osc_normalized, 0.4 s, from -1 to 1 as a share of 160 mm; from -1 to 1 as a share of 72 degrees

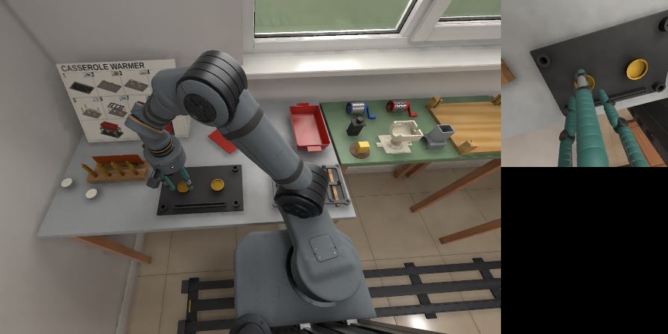R 372 378 862, 0 1 -100, 45 -89 -1, 56. Base. Head -4 58. Camera 9 164 1519, 53 -4 -85, -7 -100 0

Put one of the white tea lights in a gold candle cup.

[0.001, 0.000, 0.357, 0.000, 0.000, 0.000, 0.13, 0.000, 0.000, 0.000, 0.000, 0.000]
